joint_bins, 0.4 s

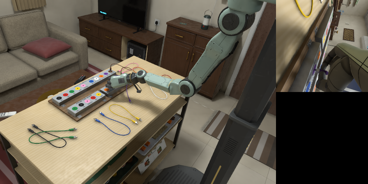R joints 2 11 69 61 -28 -138, 741 53 69, 83 -23 -51, 29 96 3, 0, tips 22 42 128, 25 67 131, 8 54 76, -14 52 67. Torso joints 772. Base. Camera -179 964 931, 49 -65 -58, -76 -64 9

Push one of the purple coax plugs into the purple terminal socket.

129 129 124 134 129 121 0 129 134 125 129 122 124 128 128 128 128 128 128 128 128 128 128
